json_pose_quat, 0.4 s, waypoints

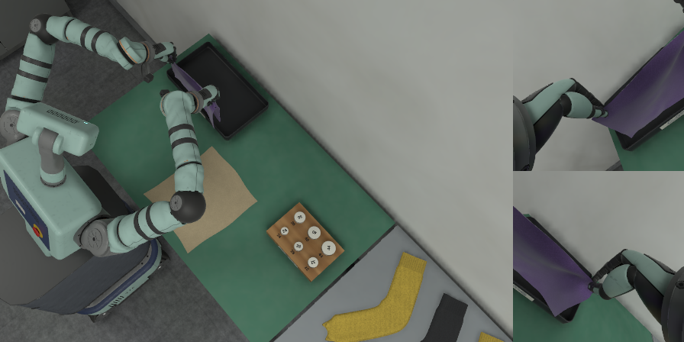R 642 -98 194, 16 0 -99, 99 0 16, 0, tips 13 32 103, 14 44 104, 5 38 52. L 638 97 194, 16 0 -99, -99 0 -16, 0, tips 13 -37 105, 13 -47 106, 5 -38 53. Base. Camera 281 -695 1555, 22 23 -95, 75 -66 1
{"right": {"position": [0.642, -0.098, 0.194], "rotation": [0.058, 0.704, 0.705, 0.059], "gripper": 0.000, "thumb": [0.013, 0.032, 0.103], "index": [0.014, 0.044, 0.104], "middle": [0.005, 0.038, 0.052]}, "left": {"position": [0.638, 0.097, 0.194], "rotation": [0.058, -0.705, 0.705, -0.059], "gripper": 0.000, "thumb": [0.013, -0.037, 0.105], "index": [0.013, -0.047, 0.106], "middle": [0.005, -0.038, 0.053]}, "base": [0.000, 0.000, 0.000]}

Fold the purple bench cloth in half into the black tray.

{"right": {"position": [0.735, -0.098, 0.182], "rotation": [0.120, 0.697, 0.698, 0.118], "thumb": [0.014, 0.043, 0.099], "index": [0.015, 0.036, 0.100]}, "left": {"position": [0.730, 0.098, 0.183], "rotation": [0.119, -0.698, 0.696, -0.118], "thumb": [0.015, -0.055, 0.098], "index": [0.017, -0.026, 0.098]}}
